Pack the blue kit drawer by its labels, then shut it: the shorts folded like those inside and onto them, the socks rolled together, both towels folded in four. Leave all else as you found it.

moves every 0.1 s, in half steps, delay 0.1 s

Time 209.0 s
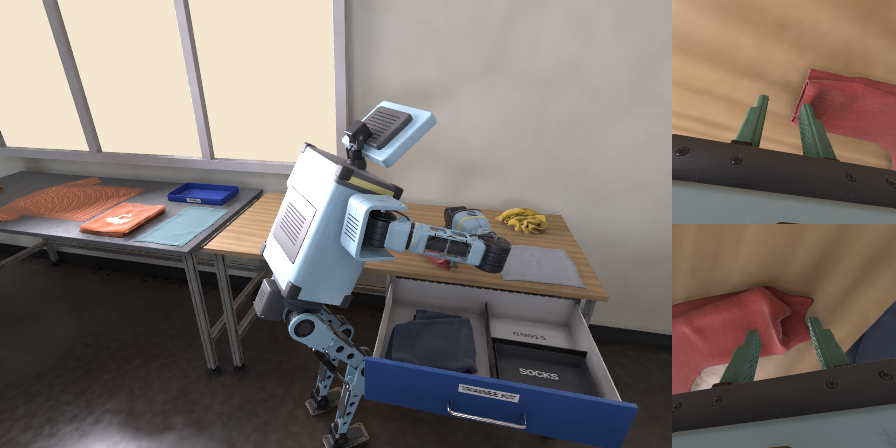C525 R605704583500599514542513410054e608644498 L531700637496597476599499483040e479648705

R500510500497500503500 L494448524500500500505
R500514500494500504500 L497448527
R500514500 L498450530499500502505
R500514500497498503500 L499454535
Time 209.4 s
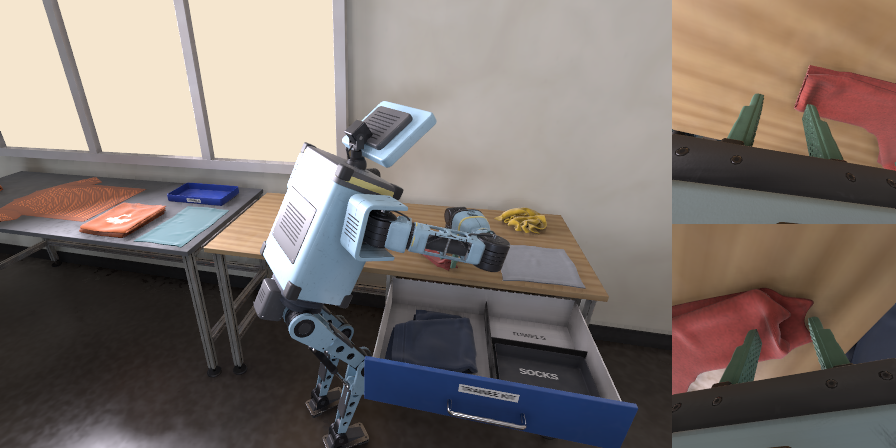C525 R605707583498599510542510410054e608645501 L530686644496597475599500483050e473640707

R500510500497500503500 L500458538500500500505
R500506500 L501460540e478470501
R500502500 L503460541502500501505
L505458542
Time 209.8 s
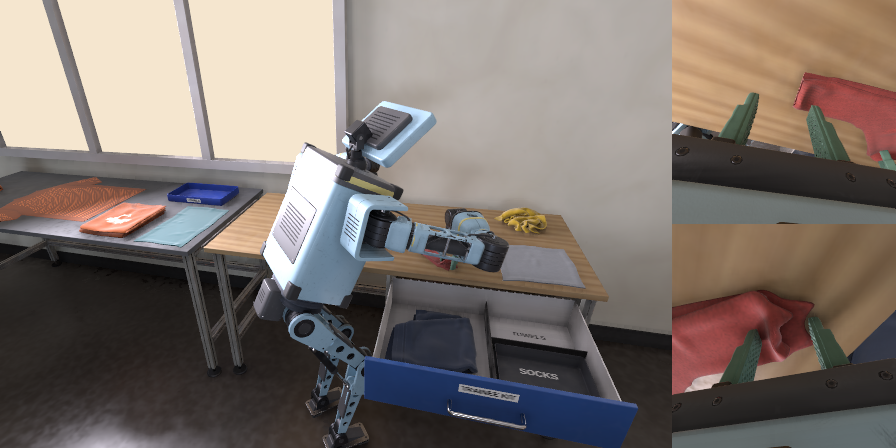C525 R605708583496600508541509409054e608646502 L530677652496597476599500483060e467634707

L504460539500500500503
L501464536
L502468529
L501474522
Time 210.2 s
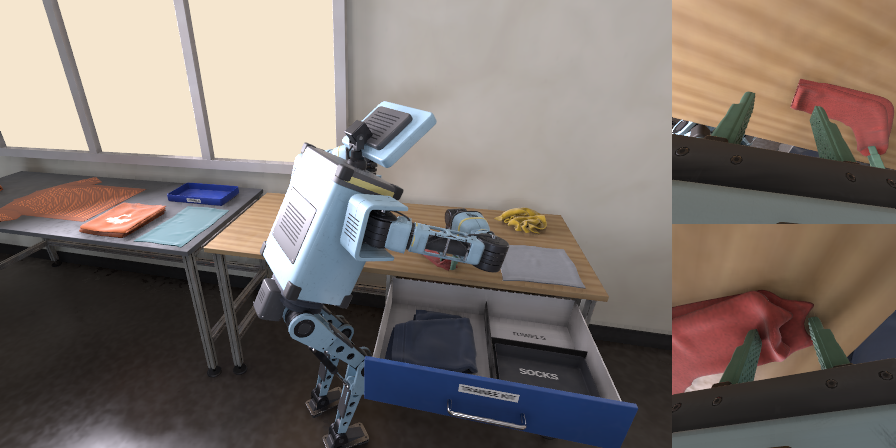C525 R605708583497600509541509409054e608646502 L531668660497597475599499483063e464631707

L500480515
L501490507
L501498503499500502505
L500500500
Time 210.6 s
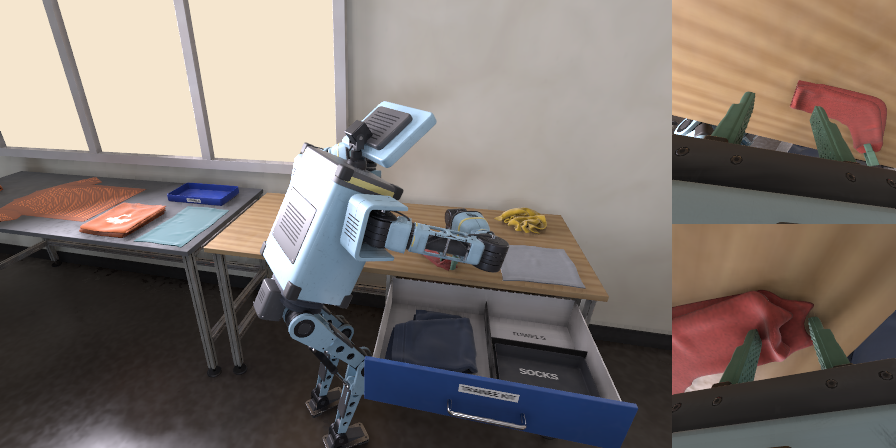C525 R605708583496600509541509409054e608646502 L531666662496597475599500483068e464631707

L500500500500500500497
hold
hold
R499502502500500500496
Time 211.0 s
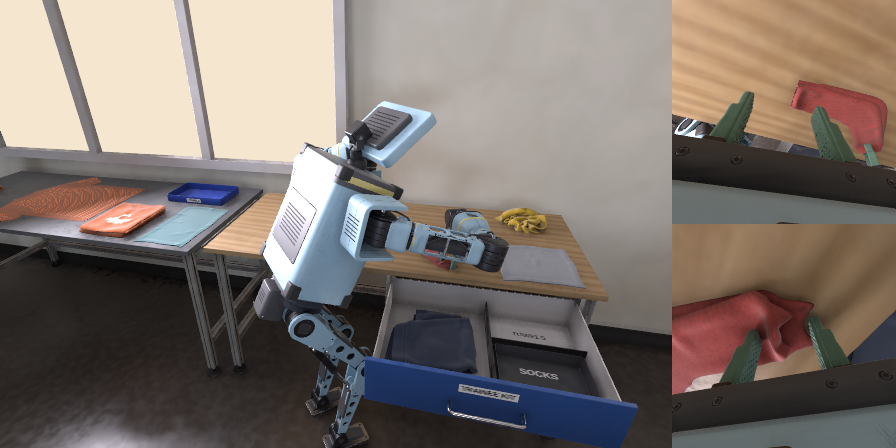C525 R605708583496600509541509409054e608646502 L531666662496597475599500483065e464631707

R498504504500500500491
hold
R498504504502500501496
hold
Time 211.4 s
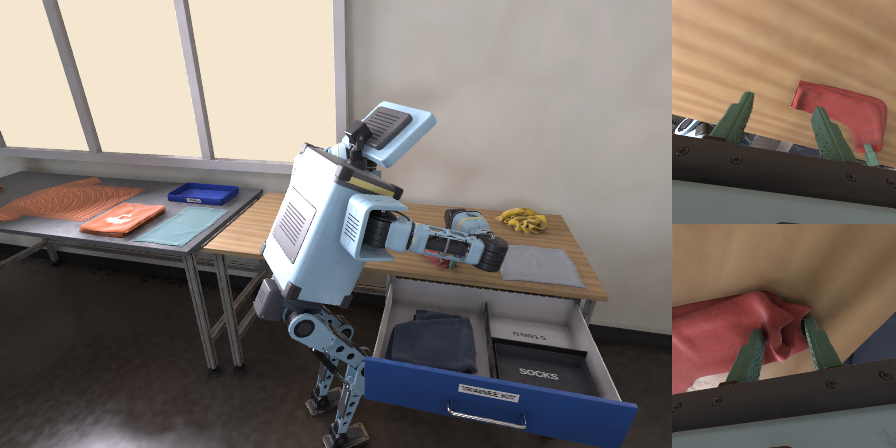C525 R605708583496600509541509409042e608646502 L531666662496597475599500483065e464631707

R498504504502500501495
R498504505
R498504505502500501495
hold
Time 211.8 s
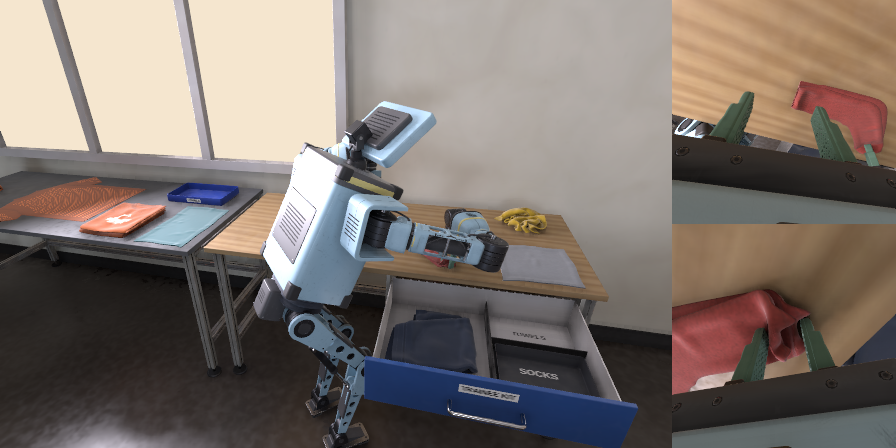C525 R604708584496599509541510410032e608646502 L531666662496597475599500483065e464631707

R498504504502500501495 L500500500
R498504505
R498504504502500501495
R498504504
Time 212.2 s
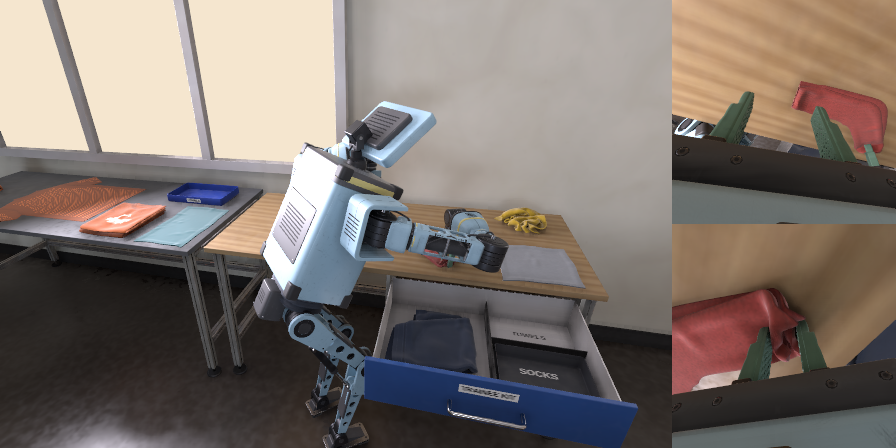C525 R604708585496599511541512410023e608646503 L531666662496597475599500483065e464631707

R499504502501500503495
hold
R499506502502500501496
hold
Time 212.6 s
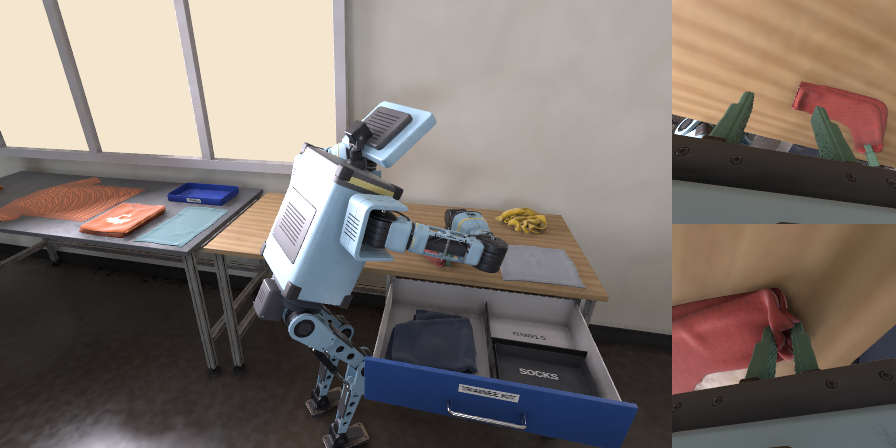C525 R604708585495599512541513410014e608647503 L531666662496597475599500483065e464631707

R499506502500500500496
hold
R499506502500500500497
hold
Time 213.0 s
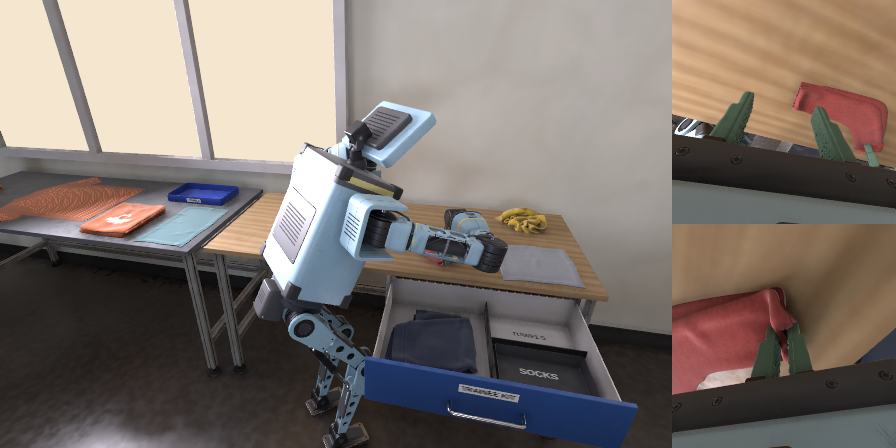C525 R604708586494599513541514410007e608647503 L531666662496597475599500483065e464631707

R499506502502500501500
hold
R499506502
hold
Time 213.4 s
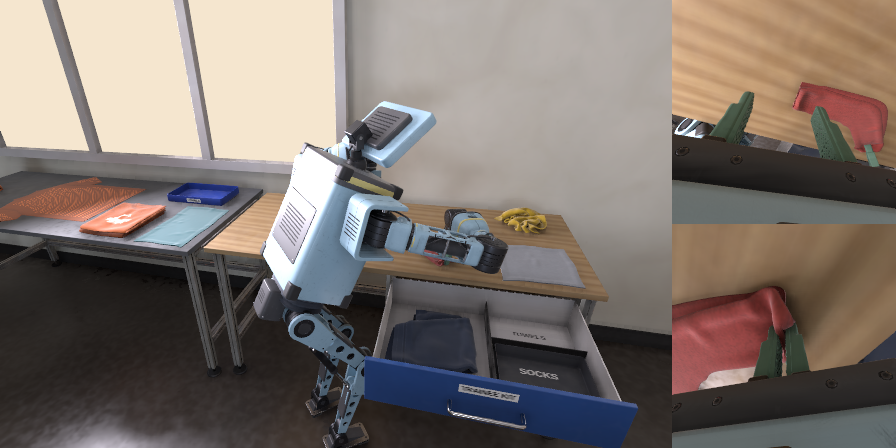C525 R603708586494599514541515410006e608647502 L531666662496597475599500483065e464631707

hold
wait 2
L500500496499500502500
L500500491495496502500
L500498485492494503500
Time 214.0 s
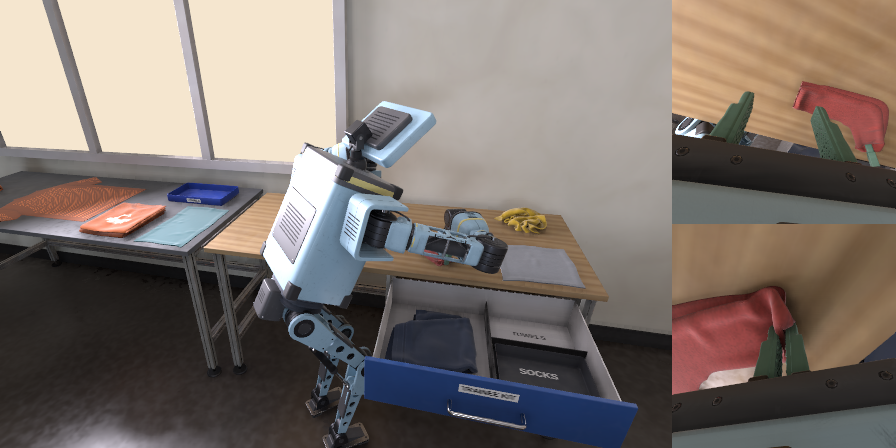C525 R603708586494599514541515410006e608647503 L531666661496596474599500484065e464631707

L499496478489492506500
L499494469483488508500
L499492464481486509500
L498490457479484512500
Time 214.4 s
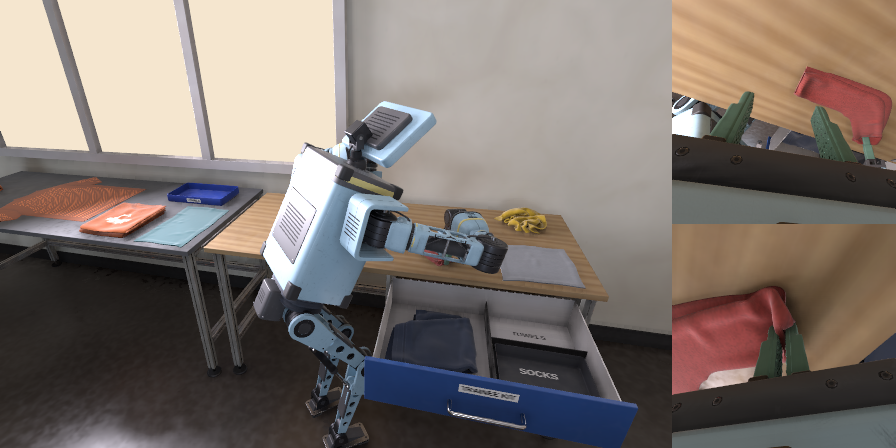C525 R603708586494599514541515410006e608647503 L530664655493592462600504492065e465631707

L497486453475482515500
L497480448472478518500e504496500
L497474444470476523500
L496468441468476527500
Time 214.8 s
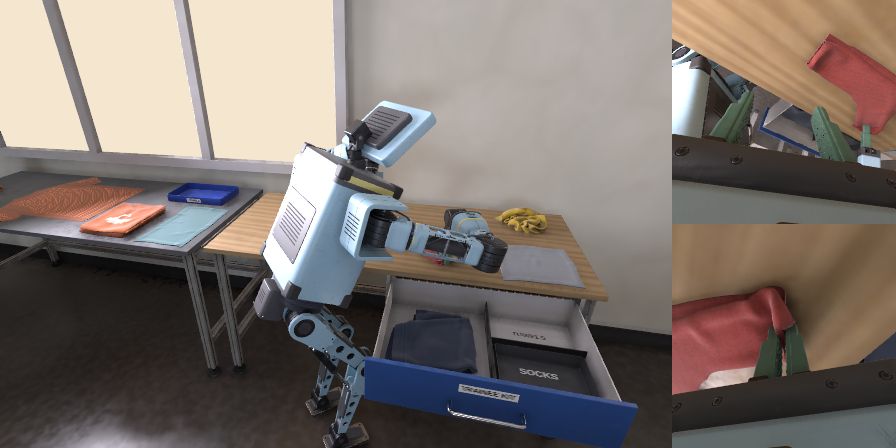C525 R603708587494599514541515410006e608647503 L529660643488581443598519506065e467631707

L497462439465474533500
L499454440466472537500
L500446443463470543500
L503438444462470549500e511500501
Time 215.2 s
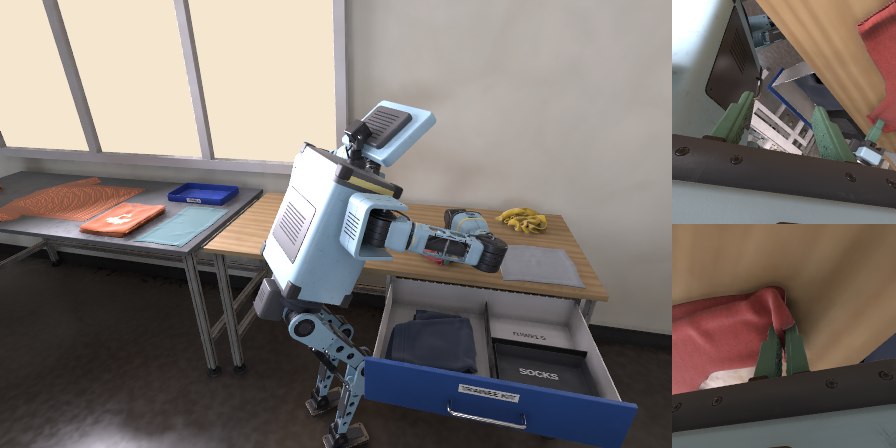C525 R603708586494599514541515410006e608647503 L529650630483558421586548517065e470633707

L506432448462472555500e515500500
L512426455461474561500e515504500
L517422462460476568500e513506501
L523418469461478572500
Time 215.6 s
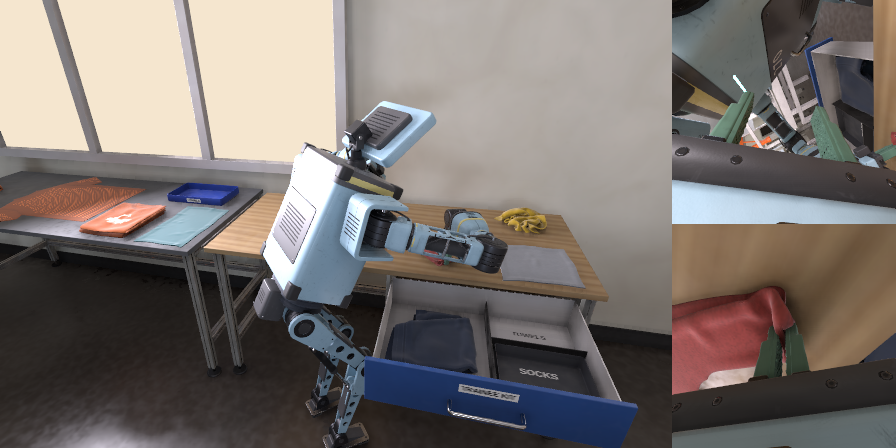C525 R603708587494599514541515410006e608647503 L531633619481523405550586511065e474634707

L530416477460482578500
L540418485459484585500
L548422496459488589500
L556428503459494591500e516506499
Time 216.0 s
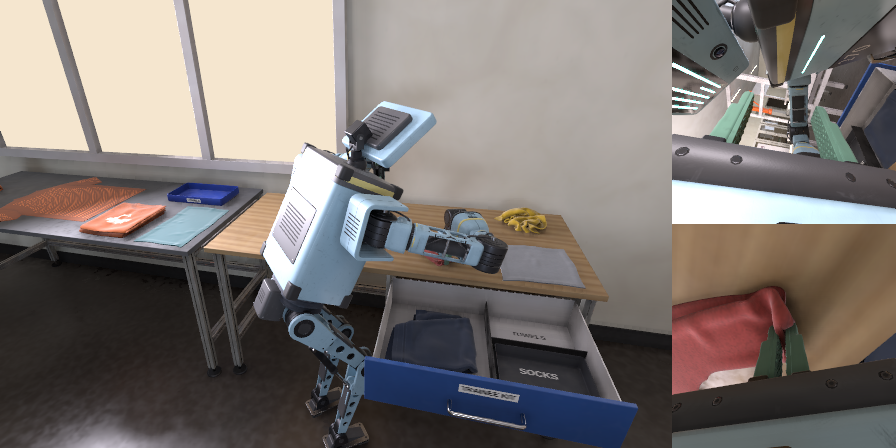C525 R603708586494599514541515410006e608647503 L539615616491483402488598485065e477636707

L563434511458500593500e519506498
L571444519457504595500e516506499
L577456524456508596500e513508500
L581470526455514598500e516508499
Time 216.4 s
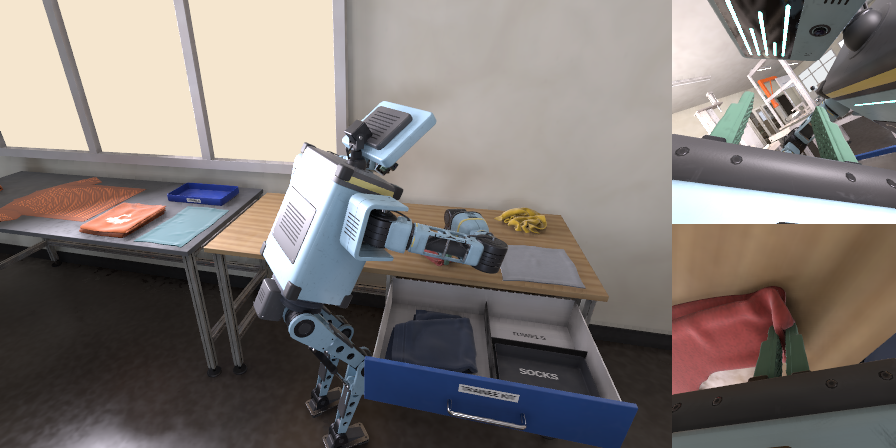C525 R603708586494599514541515410006e608647503 L555602620512453413428556460065e481637707

L582482527453518597500e516506499
L582496527452520597500
L581510526451522594500
L580522523450524591500
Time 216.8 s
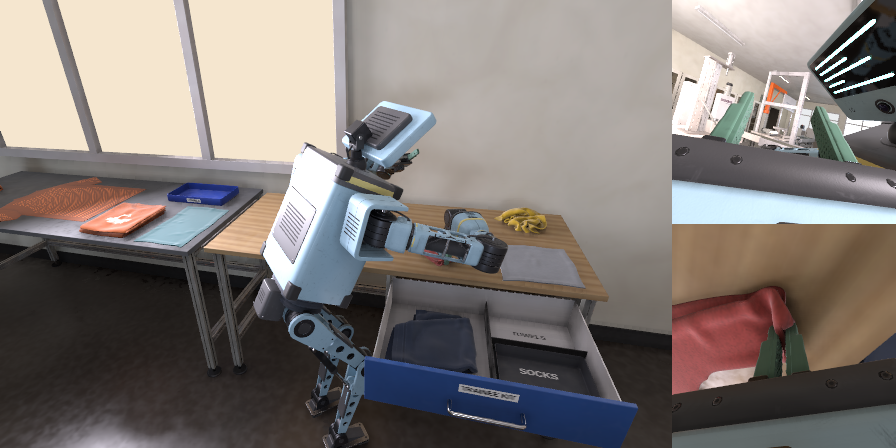C525 R603708586494599514541515410006e608647503 L573601625540442428408477468065e485639706

L575532519450524591500
L569542514449526589500e514502498
L559550509448526584500e515504496
L553554504448526580500e515506496
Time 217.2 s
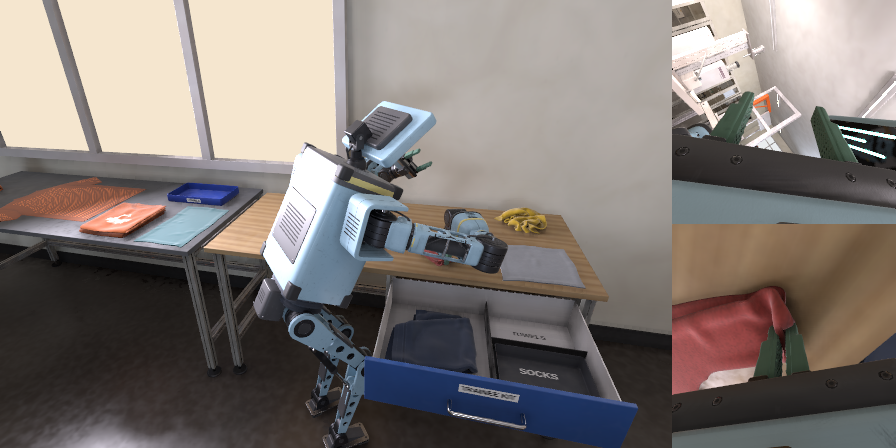C525 R603708586494599514541515410006e608647503 L588610628563451439443418507065e489640705

L547558499449524578500e515504496
L538560493450522576500e512506497
L529560489452522572500e513508495
L522560486454522567500e511506496
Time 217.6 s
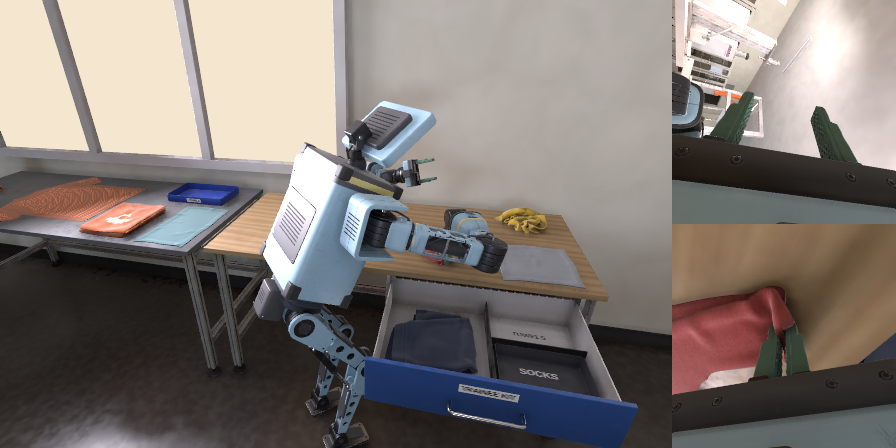C525 R603708586494599514541515410006e608647503 L596621627575467442494410544065e492641705

L517556486456518563500e511504496
L512552483457516560500e510504498
L505548480462516555500e510504498
L502542481463514551500e507502499
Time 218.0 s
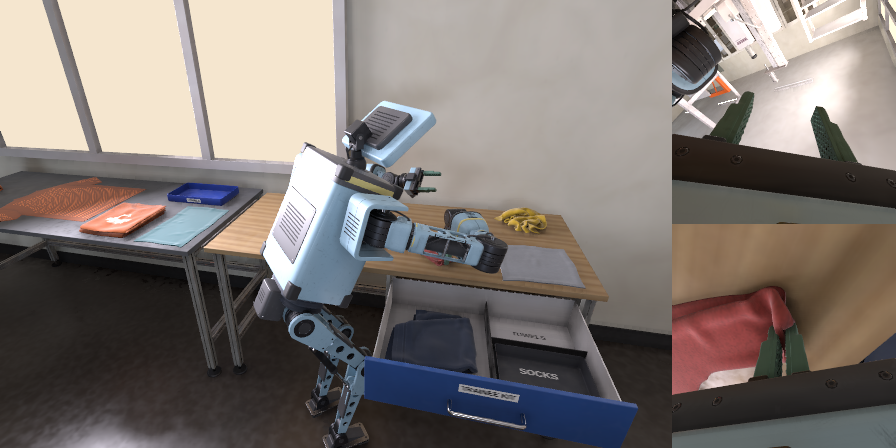C525 R603708586494599514541515410006e608647503 L599635623577485438544443569065e495643703

L499536482468512547500e508502497
L498532481472512542500e508502497
L495528482474510537500e508500497
L496524485477508531500e505500498
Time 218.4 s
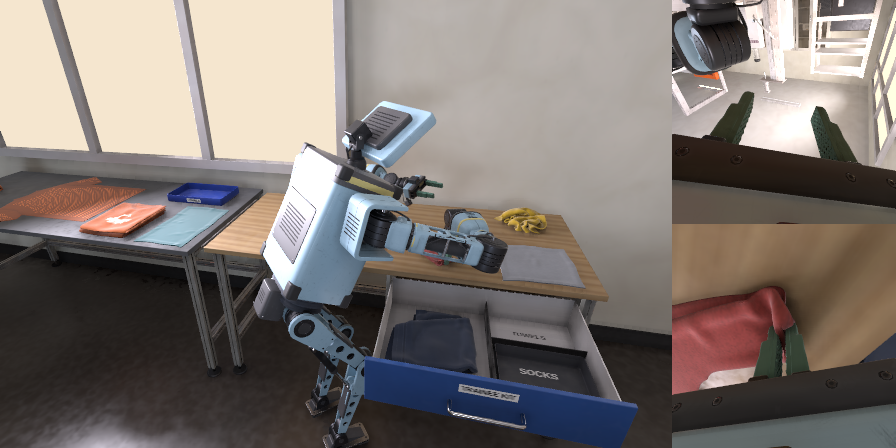C525 R603708586494599514541515410006e608647503 L599641619575495434563474574065e496644703

L495518487482508525500
L495516491486506520500
L496512494491504516500
L498506495493502510500
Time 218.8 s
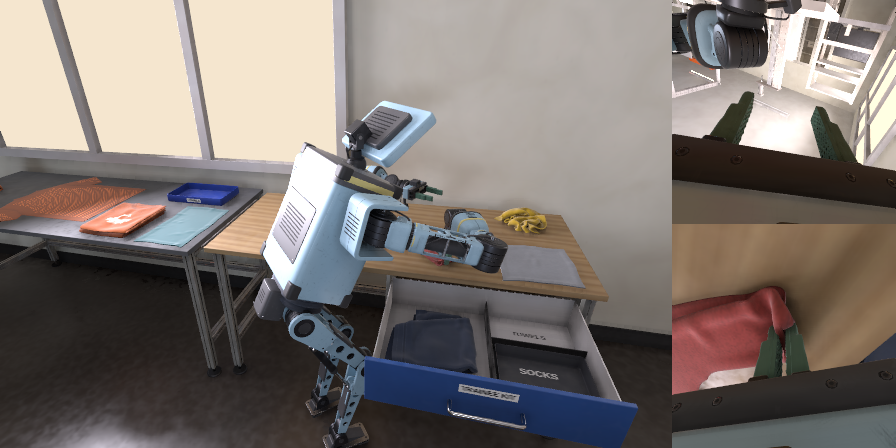C525 R603708586494599514541515410006e608647503 L598645616572499431569496572065e497645702

hold
hold
hold
R500498500499504502500
R499486502498508504500
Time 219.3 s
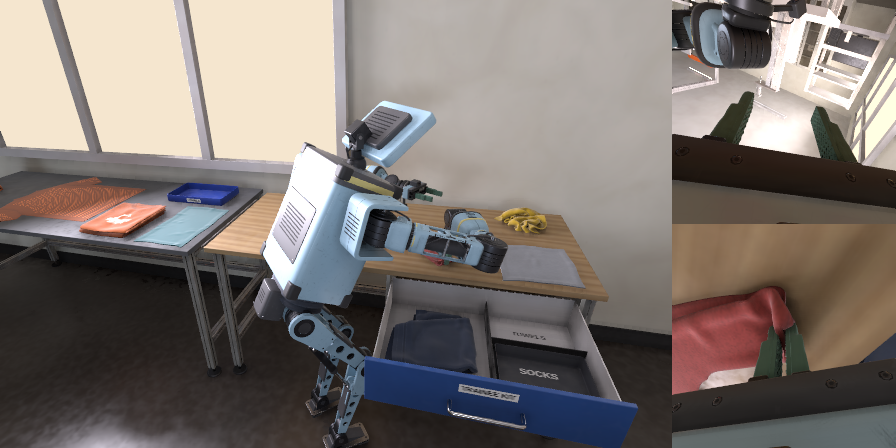C525 R603708586494599514541515410006e608647503 L597646616572500430570500572065e497644702

R501474503498512504500
R501466503498516504500
R503460503498520505500
R505456504498522505500e506476505
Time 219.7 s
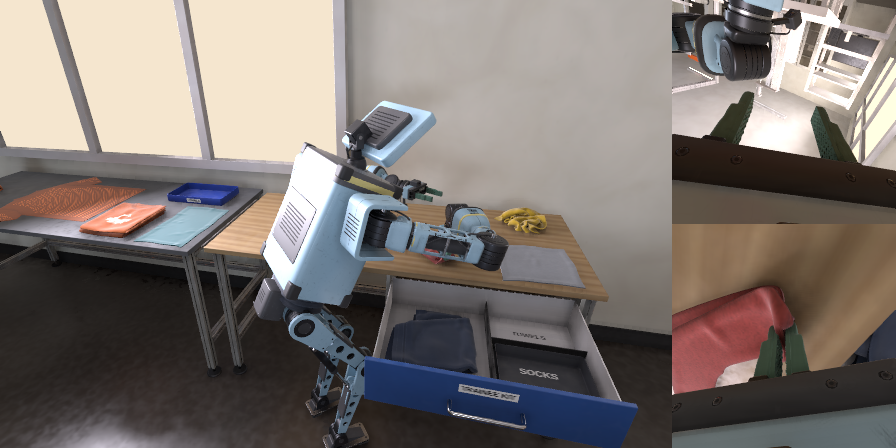C525 R603702587492599513531515406006e608645503 L597646616572500430570500572065e497644703

R506448507499524508500e506472505
R504444506498526510500e505474504
R507440508499528508500 L500500500
R509440509497528507500
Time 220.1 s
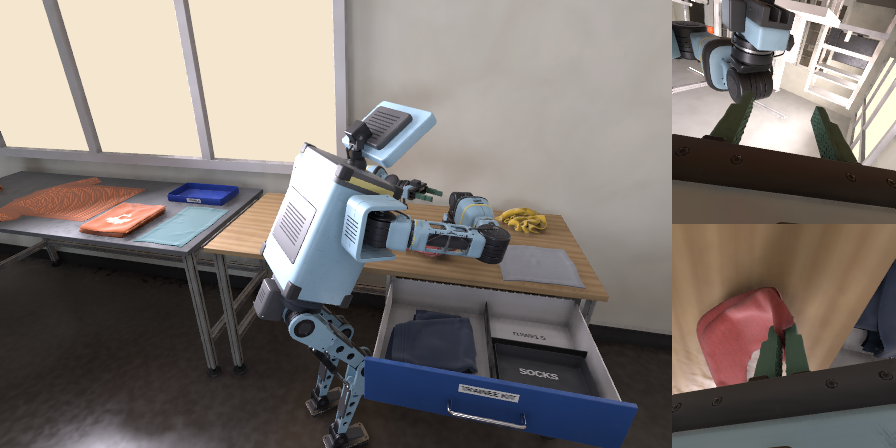C525 R605689589489598514508515401006e610638505 L597646616572500430570500572065e497644703

R510440511496528509500
R512438512498530510500
R512438512498530510500
R512438512497530507500
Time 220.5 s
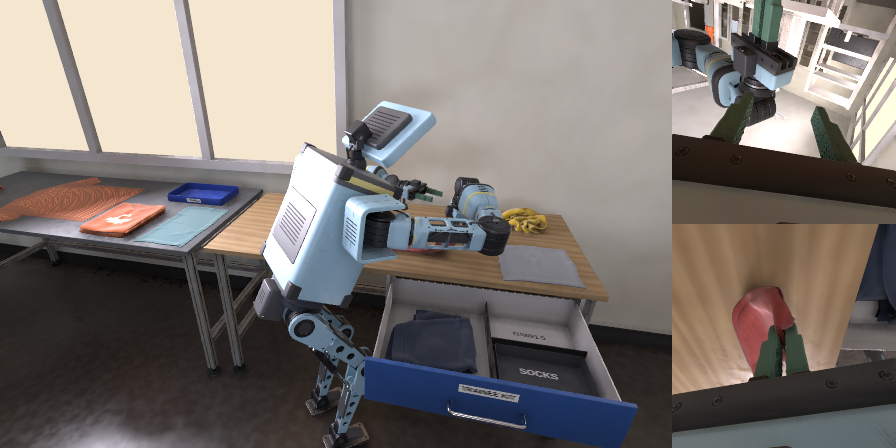C525 R607677591485598515487513402006e610634507 L598646616572500430570500572065e497644703

R511440514497530507500
R510440516498530510500e501464518
R512440517498530510500
R512440517497528507500
